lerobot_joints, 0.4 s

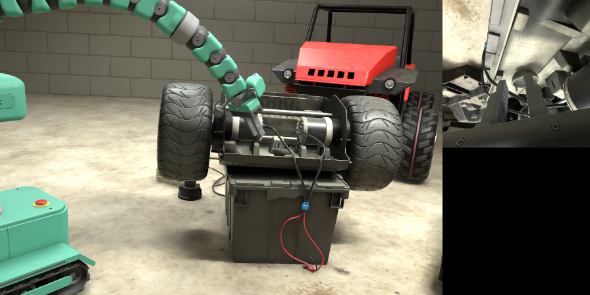R joints 28 26 4 11 7 8 -28, 736 -445 462, 47 -25 -85, 27 95 -13, 24. Torso joints 10. Camera -382 -1277 765, 73 64 -25, 67 -74 5
{"j1.pos": 27.7, "j2.pos": 26.2, "j3.pos": 4.1, "j4.pos": 11.3, "j5.pos": 6.7, "j6.pos": 8.2, "j7.pos": -27.8, "grip.pos": 22, "t1.pos": 10.4}

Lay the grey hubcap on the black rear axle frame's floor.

{"j1.pos": 28.9, "j2.pos": 21.5, "j3.pos": 4.5, "j4.pos": 15.8, "j5.pos": 4.1, "j6.pos": 6.9, "j7.pos": -27.8, "grip.pos": 90, "t1.pos": 10.4}
